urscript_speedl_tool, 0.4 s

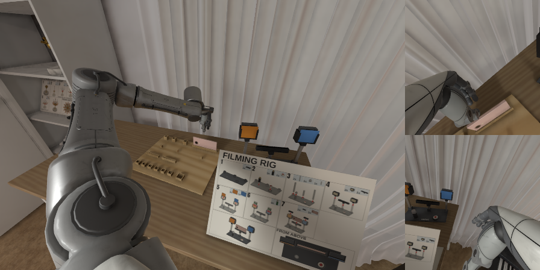R 531 266 206, -26 95 13, 56 4 83, 104, tips 9 -10 133, 25 112 135, 7 113 135, -11 113 131. L 15 431 726, -1 100 -1, -40 -1 -92, 15, tips 16 -35 134, 25 -67 135, 7 -67 135, -11 -43 70. Base. Head 46 33. Camera 586, 0 55 84, 100 0 0

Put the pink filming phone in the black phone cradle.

speedl(in_tool([0.000, 0.000, 0.000, 0.00, 0.00, 0.00]), a=5) # right
rq_move(0) # right
set_thumb([0.000, 0.000, 0.000]) # right
set_index([0.000, 0.000, 0.000]) # right
set_middle([0.000, 0.000, 0.000]) # right
set_ring([0.000, 0.000, 0.000]) # right
speedl(in_tool([-0.005, 0.000, 0.105, 0.01, 0.00, -0.02]), a=5) # left
rq_move(206) # left
set_thumb([0.000, 0.000, 0.000]) # left
set_index([0.000, 0.000, 0.000]) # left
set_middle([0.000, 0.000, 0.000]) # left
set_ring([0.000, 0.000, 0.003]) # left
set_base([0.000, 0.000, 0.000])
set_head([0.00, 0.00])
